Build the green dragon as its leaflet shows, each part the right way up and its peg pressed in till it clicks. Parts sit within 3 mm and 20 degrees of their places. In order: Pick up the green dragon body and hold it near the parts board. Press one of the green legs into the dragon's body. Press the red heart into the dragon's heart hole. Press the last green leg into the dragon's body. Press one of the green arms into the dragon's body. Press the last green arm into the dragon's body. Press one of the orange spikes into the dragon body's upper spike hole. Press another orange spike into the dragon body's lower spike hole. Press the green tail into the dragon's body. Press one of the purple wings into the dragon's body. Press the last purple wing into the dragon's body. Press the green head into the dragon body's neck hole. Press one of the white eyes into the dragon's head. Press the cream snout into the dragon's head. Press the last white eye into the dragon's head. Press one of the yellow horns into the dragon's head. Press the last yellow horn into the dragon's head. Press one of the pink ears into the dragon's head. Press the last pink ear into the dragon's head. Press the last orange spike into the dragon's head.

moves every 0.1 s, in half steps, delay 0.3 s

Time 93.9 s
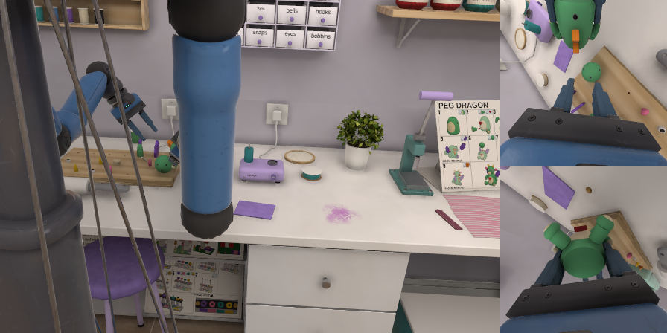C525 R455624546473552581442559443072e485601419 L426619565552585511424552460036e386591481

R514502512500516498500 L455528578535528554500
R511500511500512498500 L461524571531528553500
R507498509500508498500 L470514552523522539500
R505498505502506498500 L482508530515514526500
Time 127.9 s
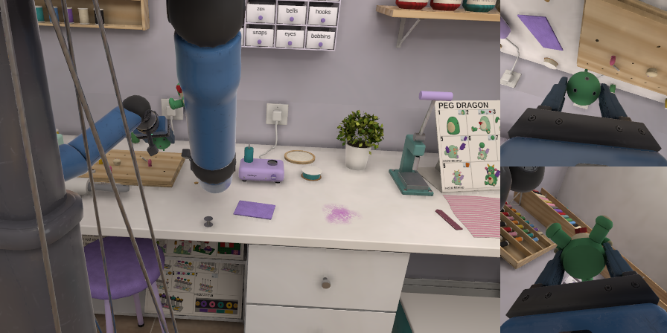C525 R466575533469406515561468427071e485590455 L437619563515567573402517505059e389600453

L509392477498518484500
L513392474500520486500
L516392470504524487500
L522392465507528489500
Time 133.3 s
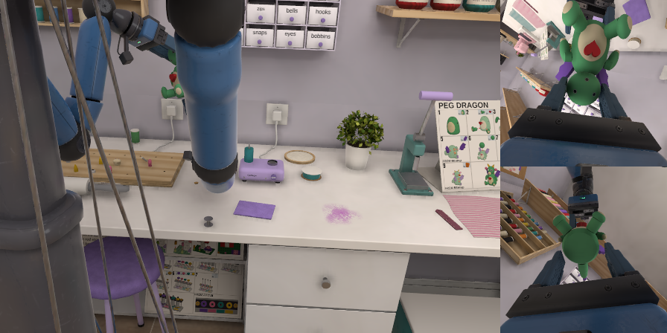C525 R466578534462409517552463423075e487590455 L456551539572553544435530570059e399590479

R495526509514512450500 L459574529500486516500
R493520505517506456500 L461578529499484512500
R492516501519502459500 L463578529499482508500
R490514501521500459500 L465580528499484508500
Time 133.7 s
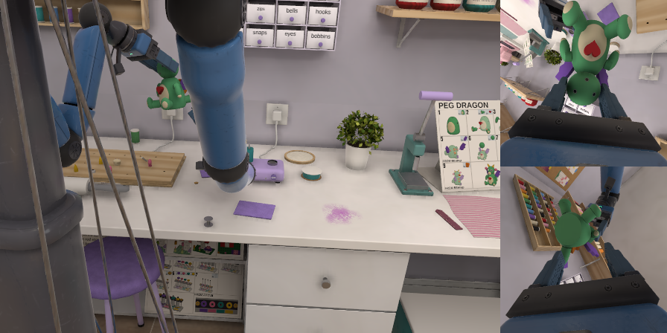C525 R465587538435428523520454413075e493590455 L447563545562560550428520566059e394594474

R488514503525498459500 L469582526501486510500
R484516504529498456500 L474582521503492512500
R481516506529496454500 L480582517508500515500
R475518509526490452500 L489580511510510513500
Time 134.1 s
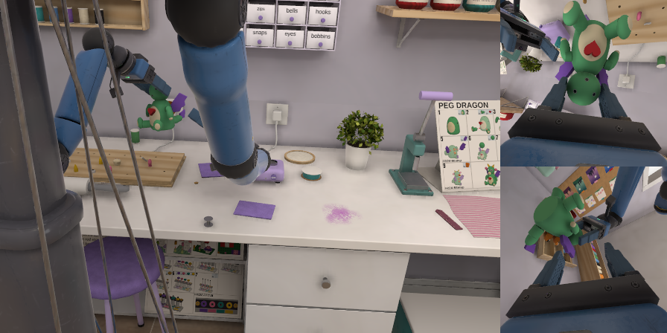C525 R463591539415450517503464407075e497588458 L439582552550566556419514557059e390597464

R469520514520486453500 L500578504509516509500
R464524519510486452500 L510576497508518501500
R462526521500486454500 L513570492507520495500
R470520518495490462500 L511558493505514495500
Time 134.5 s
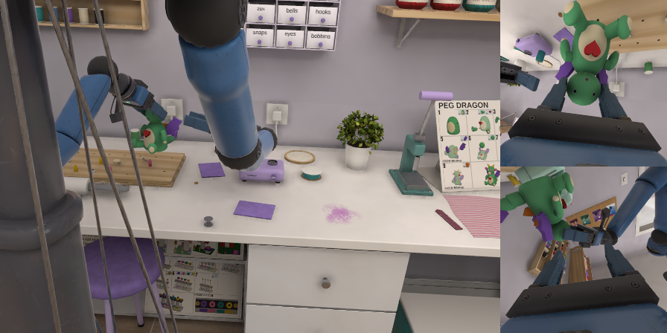C525 R459595540402479505498484401075e498584463 L435601557543568559418502557059e387600455

R479514511495494474500 L507546495501508496500
R490506503499498488500 L505534495
R498500500 L502522498
L502510498
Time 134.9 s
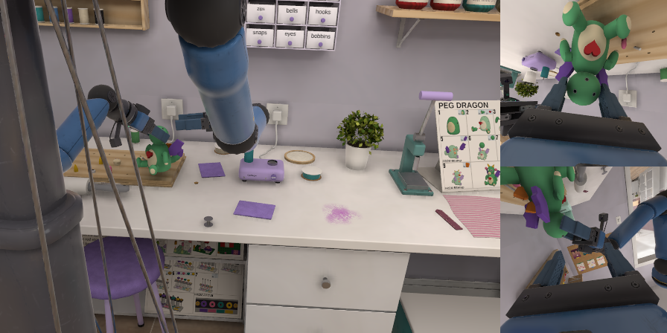C525 R452601545401512494504487401075e496579471 L437617556551565557426500567059e384601449

L500506498500500500500
hold
hold
L502506500
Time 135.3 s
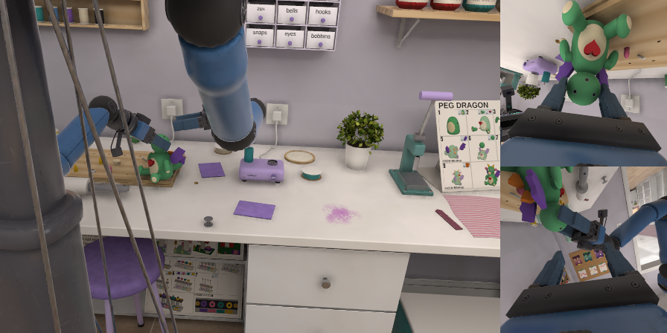C525 R450601545402517493504486401075e495578471 L437623556553563556427501568059e384601448

hold
R500500500
hold
R500502502
hold
R500500502
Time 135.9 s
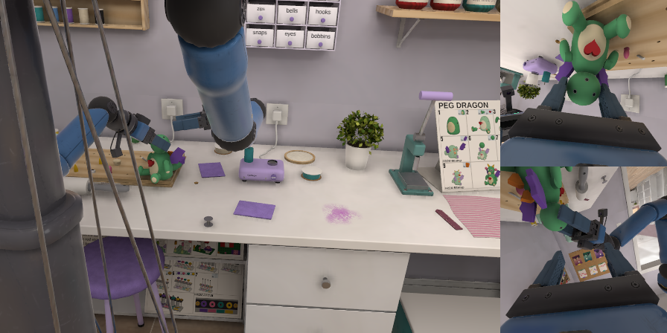C525 R450601545402517493504486401075e495578471 L437623556553563557427500568059e384601447

hold
hold
L500498500500500500500
hold
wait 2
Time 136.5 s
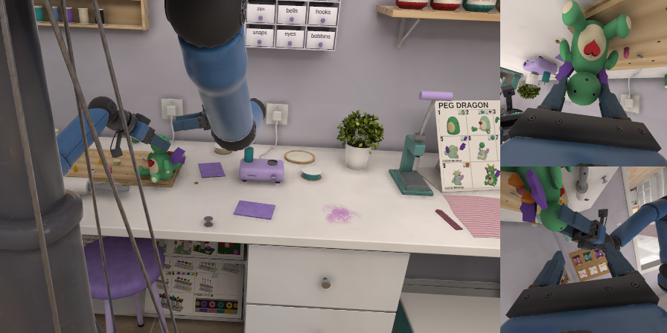C525 R450602545402517493504486401075e495578472 L437623556553563557427500568059e384601447

hold
L500496498
hold
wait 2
L500498500500500500520
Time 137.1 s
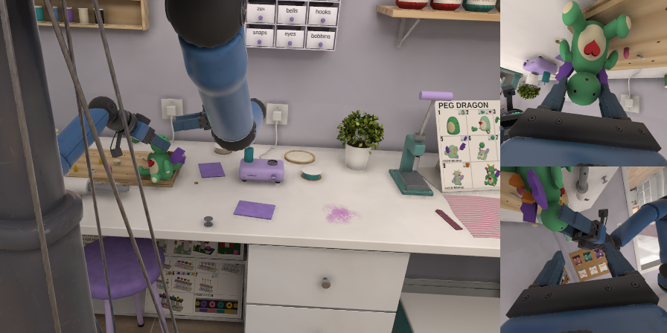C525 R450602546402517493504486401075e495578472 L437623556553563557427500568059e384601447

hold
hold
hold
hold
L497500494
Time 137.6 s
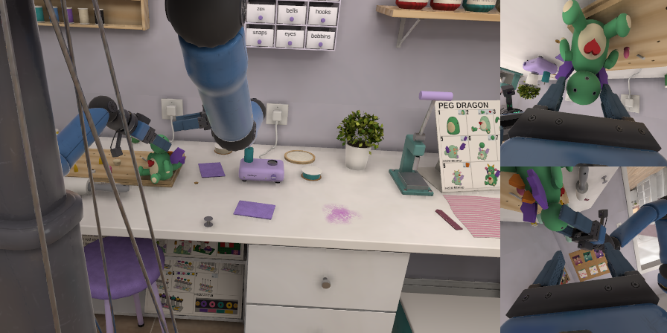C525 R450602546402517493504486401075e495578472 L437622556553563556427500568073e384601448

L493496489
L483484480
L472472471498500500500
R496502500503498494500 L462470470496498500500
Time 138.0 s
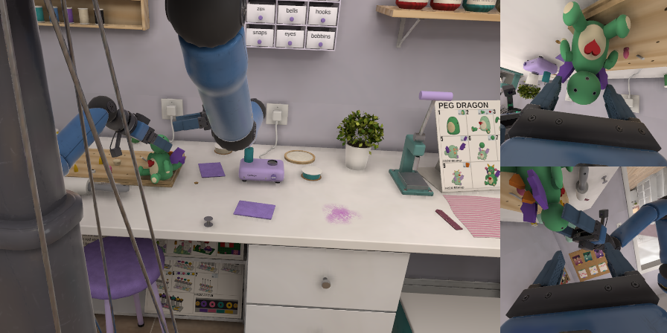C525 R450602546402517493504486401075e495578472 L437622555553563556427500568079e384601447

R492504503508494487506 L455476475492494503460
R485508508517486474500 L440496491483488506460
R479514513527478460500 L429518509473482509460
R474516517534472449500 L420532522467476512500
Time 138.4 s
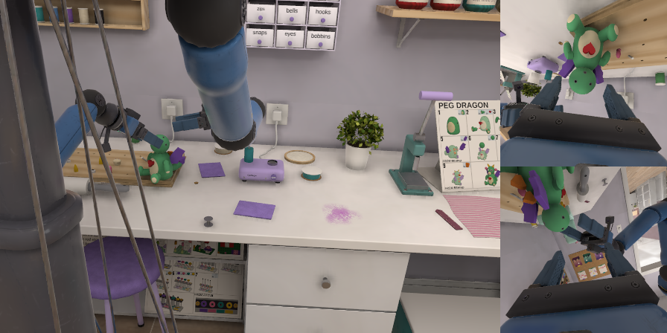C525 R450602546402520492505487401075e495578472 L430617549552565556426502567079e382601442

R474518517535470443500 L414540525464472515461
R474518517535466441500 L410544525460468517500
R476516519535464439500 L408546525460464517500
R478514519535464437500 L408546523462462517500
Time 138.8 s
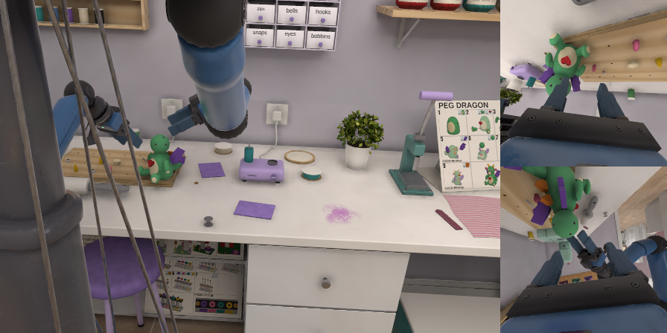C525 R445605549416552484522505402081e491573477 L414621552539579548416508554047e383601447

R478514519534464435500 L412548521462462519500
R482516516531464438500 L422552518464464519500
R486514514527468442500 L435554512470470518500
R491512507519476455500 L457544507480480515500
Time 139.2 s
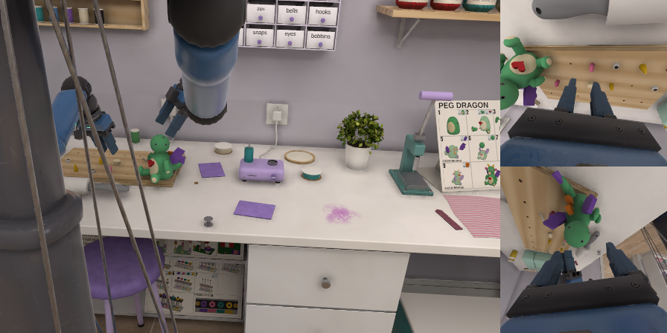C525 R440609553454588485552512415081e479567483 L394632557518594529404510527029e382599461

R495508505512486470500 L476530505487490510500
R500504500506494485500 L490516501
hold
R502500500 L502500498500500502500
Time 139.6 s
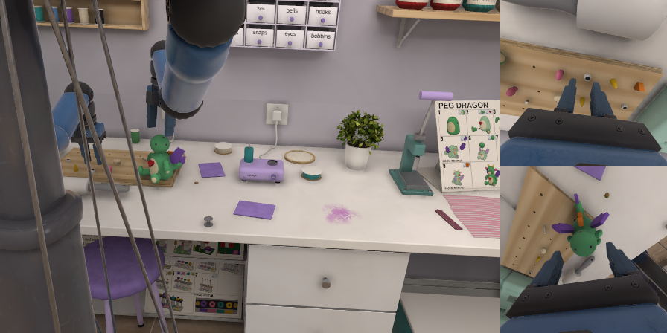C525 R437612555493600495571502430081e465564482 L382643559503599511400502506029e381595473

L502498500
hold
hold
hold
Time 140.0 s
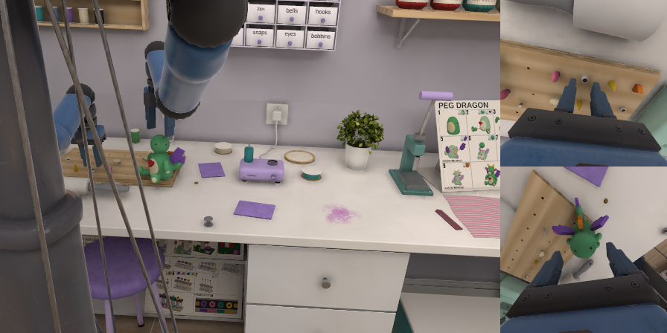C525 R437612555497600497573500431081e463564482 L381644559501600509400500506029e381594475

R498510498 L500504500
R498522496502498500500 L498510500
R497536494 L498518498502500500500
R498544496502500500500 L498520498
R498538496502500498500 L498518498
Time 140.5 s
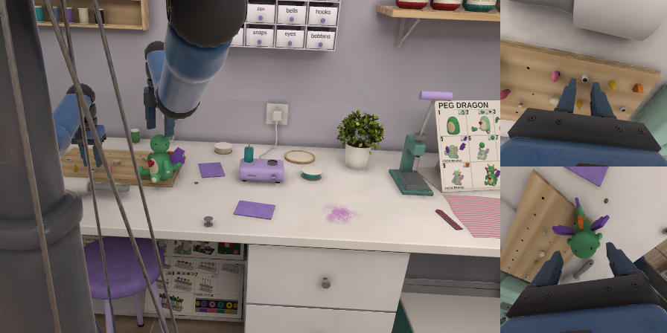C525 R437613555497600497572500431081e463564482 L381644560501600510400500506029e381594475

R498526498502500498460 L500512500502500500471
R498512500500500500460 L500506500
R498502500500500500460
R500498500500500500460
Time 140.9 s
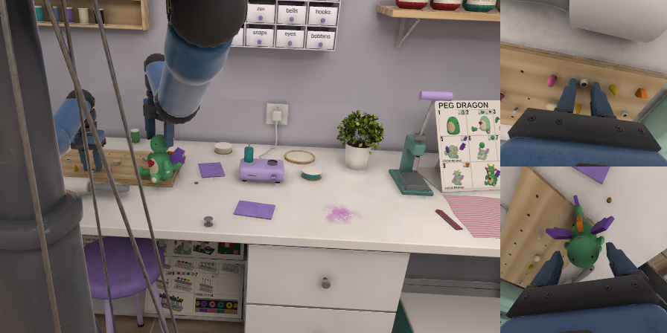C525 R436622555498600498573500432081e463566480 L380648560501599510400500506029e381595474

R500500498500500500460
R500500498500500500490
R500500498500500500490
R500500498500500500490
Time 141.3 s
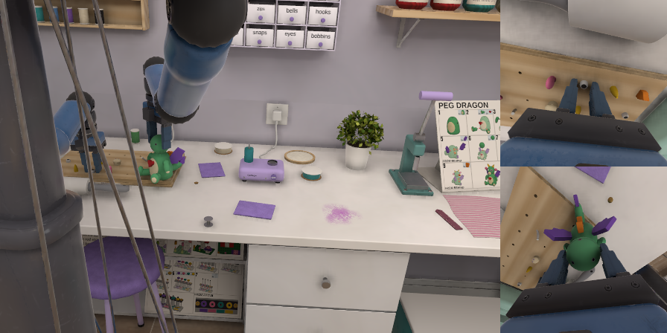C525 R436623555498600498573500432060e463566480 L380649560501599511400500506018e381595473

R500498498
R500492498 L500494500
R500484500 L500486500
R500470502 L500472498
R500460502 L504462498500502500500
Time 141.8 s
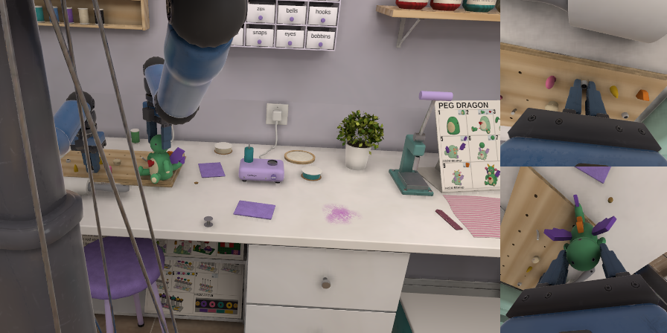C525 R436623555498600499573500432059e463566480 L380649560501599511400500506013e381595473

R500458502500496500500 L512456499505510495500
R500464504500492500500 L524456501513518488500
R501470508500490500500 L540458501524528479500
R504472514498486500500 L556456499533538472500
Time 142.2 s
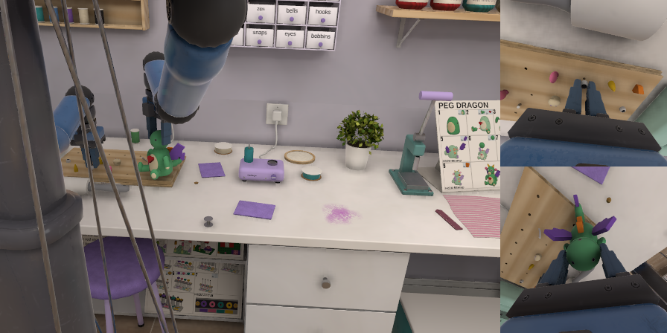C525 R436619555498600498573500432059e463566480 L381644560501599511400500506013e381595474

R504476516500482500500 L566454498543542471500
R504482516500480500500 L574450497550542468500
R504488518500480500500 L580444494558540467500
R506490519502478500500 L584438492562536466500
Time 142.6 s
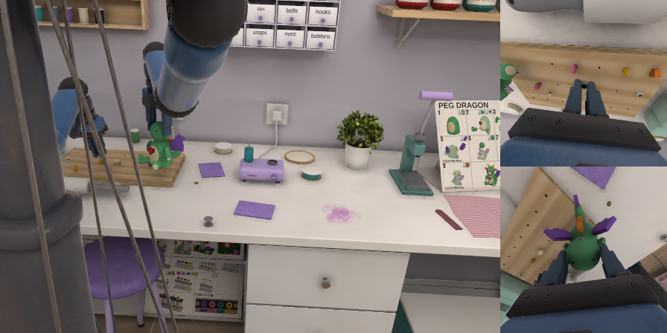C525 R437612557498600497578500438059e462562483 L389634560519595525405512528013e381597467

R506496519504476500500 L585434485564528466500
R506500517502476500500 L585432483564522464500
R504502518502478500500 L579434484556514467500
R504504516504480500500 L567444488547508470500
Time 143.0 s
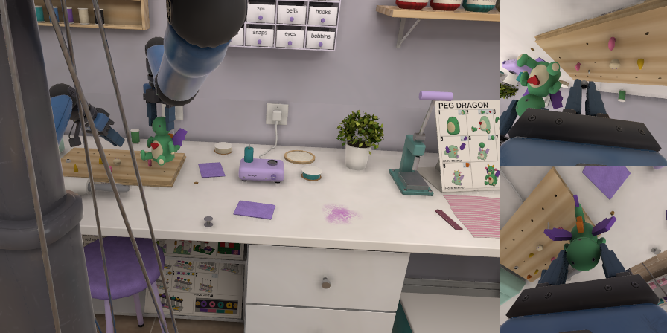C525 R438610561499600497587500451059e462557486 L407622559551570550422513560013e381600452

R503504512504486500500 L554464495532504478500
R503504506502492500500 L541484505519500488500
R500500502500496500500 L528498511509500495500
R498498500500498500500 L515502510
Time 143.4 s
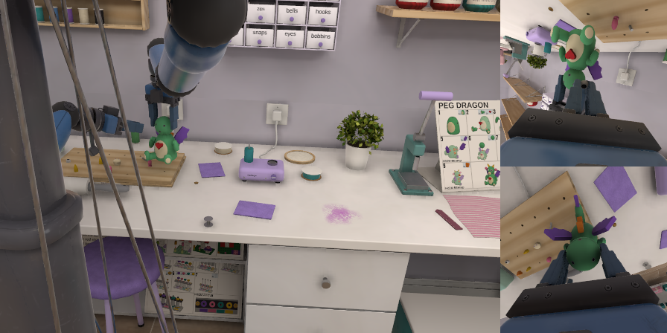C525 R439612565500600499594500467059e462553489 L424608556570531565431502573013e382601439

hold
R500494498 L502500500
hold
hold
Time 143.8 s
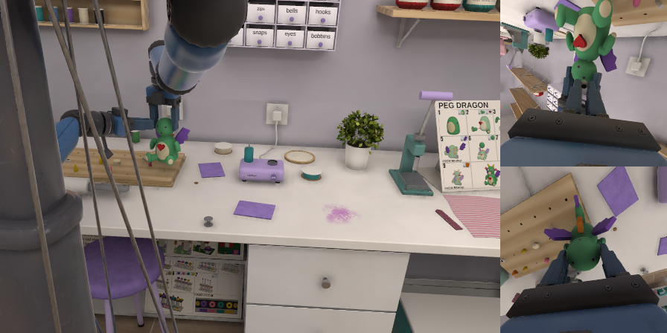C525 R439613566500600500596500471059e462552489 L430607558572521567432500573013e382601439

hold
hold
L504500501
L507502505500498498500
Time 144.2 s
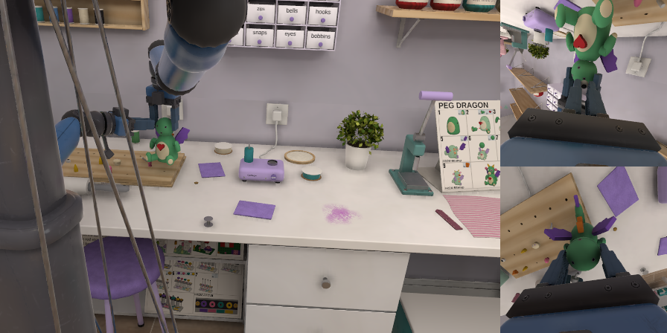C525 R439613566500600500596500471059e462552489 L430607558571521567432500573013e382601439

L509502507
L509502507
L509502505
L506502503
L502500502
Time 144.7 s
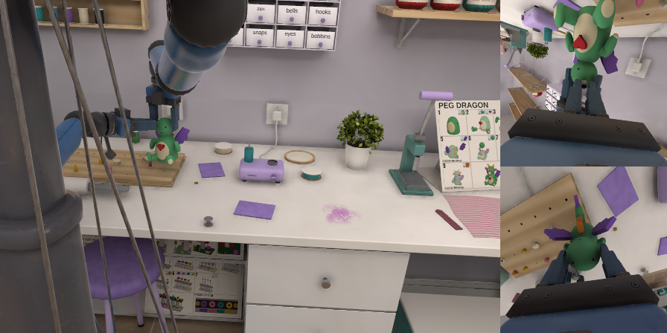C525 R439613566500600500596500471059e462552489 L432607559571520567431501572013e382601440

hold
hold
L504500501
L509502507
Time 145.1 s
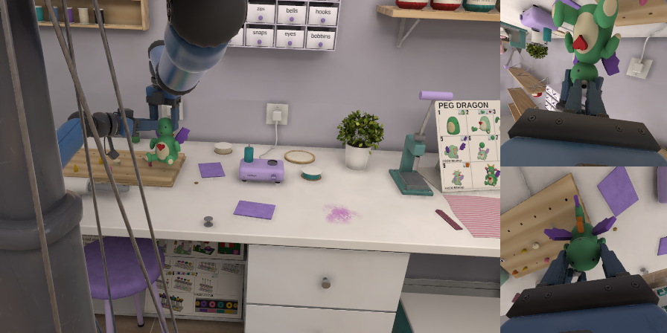C525 R439613566500600500596500471059e462552489 L433608560571520567431501573013e382601442

L511504509
L511504511
L514504512
L514504512
L513504510
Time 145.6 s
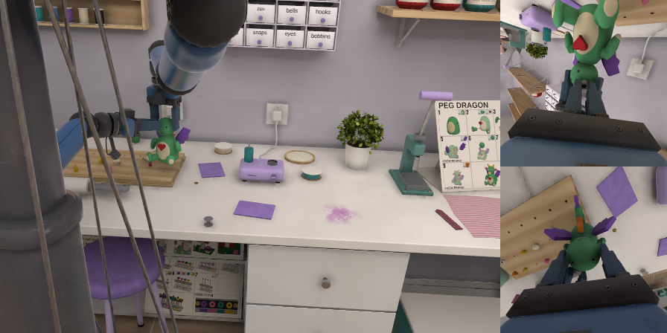C525 R440613566500600501596500471059e463552489 L434608561571520567431501573013e382601443

hold
hold
L502502504
L498500498498498502500
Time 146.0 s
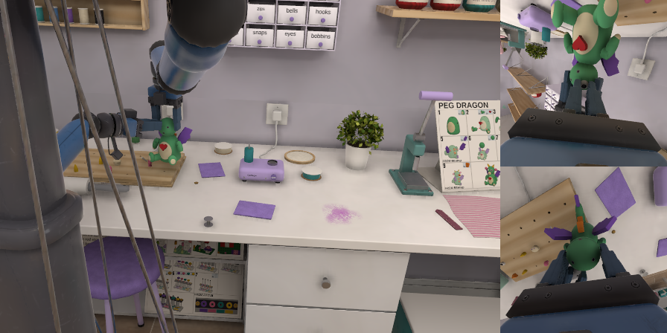C525 R441613567501600501595499470059e463552490 L435609562571520567431501573013e382601444

R489492491 L496498497
L495496495498498502510
L496496497498498502508
hold
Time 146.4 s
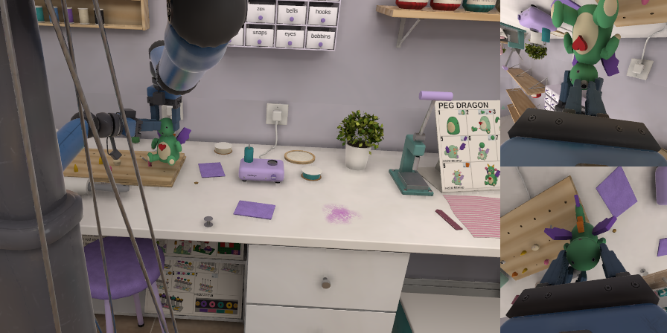C525 R440613566500600500596500471059e462552489 L434609562570521568431501572013e382601443

hold
L496500500
L490498497
L483494490
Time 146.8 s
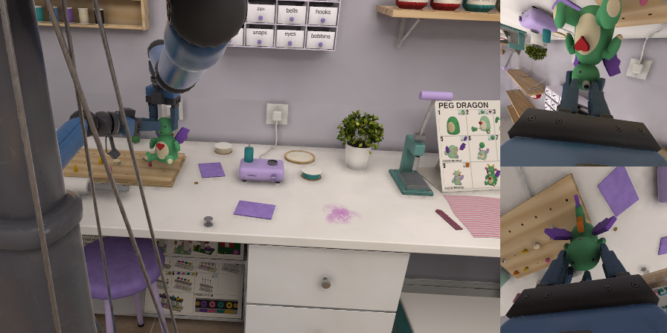C525 R439613566500600500596500471059e462551490 L434608561570522568431500572022e382601442

R502496500502504500500 L473492481498500500500
R500492500500512500500 L469496478494500503500
R500486502500524502500 L467508490487502510500
R501480506500536504500 L466520504482504516521
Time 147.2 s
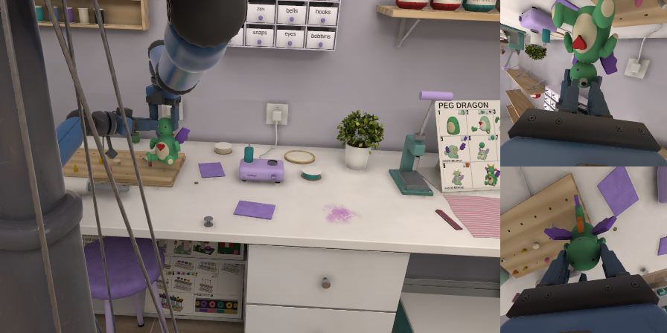C525 R439613566500600500596500471059e462552489 L431607559570522568430500572021e382601441

R501480508500546504500 L468532516474504521500
R501480510500554502500 L468542522469502524500
R501480510498556502500 L467542524465500525500
R501480508499554504500 L465540523461496525500
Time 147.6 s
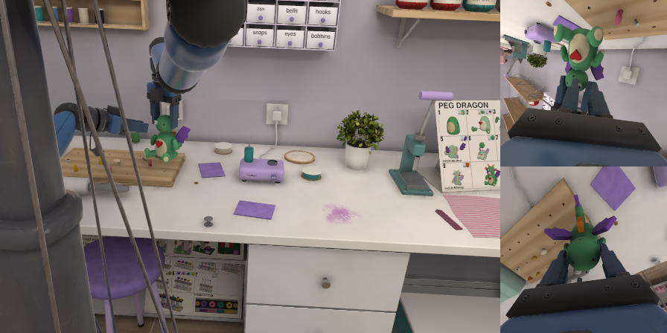C525 R439610567498600500587502451059e463551490 L424610558569536563432502573021e382601441

R499478508500552504500 L463540523457492526500
R499480506499552504500 L461540523455486526500
R499478506499548504500 L459540523453478528500
R499480504497542504500 L454542522451470528500
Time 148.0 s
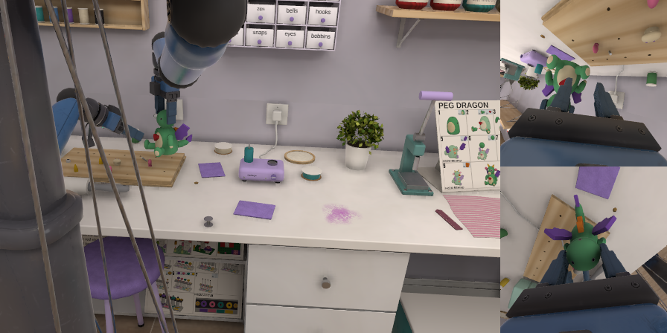C525 R439607569496600501559503419059e463548491 L416620564559564550430510570042e382600454

R496478502495534507500 L453542524451460530500
R496476500495528509500 L453540524454454532500
R496478499495524509500 L456536522462452531500
R496478497495520507500 L460534519469454530500
